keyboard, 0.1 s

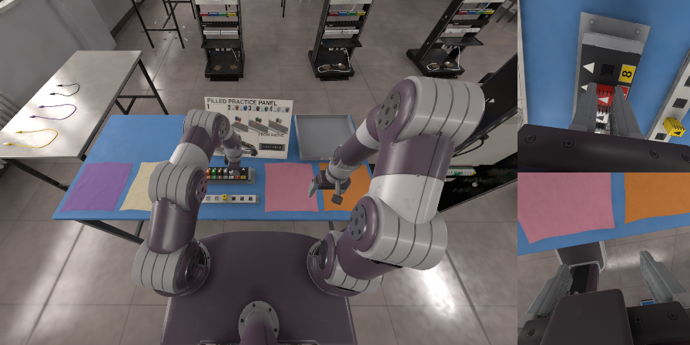R 246 653 309, 0 100 -1, 100 0 0, 94. L -108 803 498, -1 100 1, -1 1 -100, 21. Base. Camera 854, 0 85 52, 100 0 0

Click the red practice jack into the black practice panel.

L> f1 x21
